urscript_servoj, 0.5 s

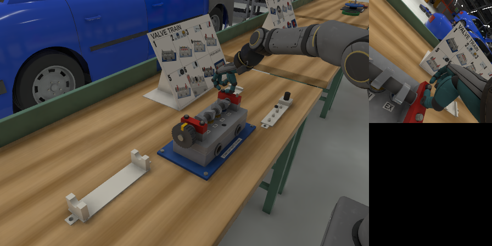R joints 10 33 -22 77 35 40 -37, 593 -202 977, 0 0 -100, 99 -14 0, 9, tips 14 24 90, 15 55 92, 5 36 62. Torso joints 505. Base. Camera 228 527 1388, 48 -68 -56, -80 -59 3
servoj([0.1744, 0.5777, -0.3840, 1.3417, 0.6130, 0.7024, -0.6516])
rq_move(225)
set_thumb([0.014, 0.024, 0.090])
set_index([0.015, 0.055, 0.092])
set_middle([0.005, 0.036, 0.062])
set_torso([0.505])
set_base([0.000, 0.000, 0.0000])

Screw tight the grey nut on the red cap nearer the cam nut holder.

servoj([0.1585, 0.5772, -0.3987, 1.3465, 0.6001, 0.6906, -0.6175])
rq_move(244)
set_thumb([0.014, 0.029, 0.090])
set_index([0.015, 0.050, 0.092])
set_base([0.000, 0.000, 0.0002])
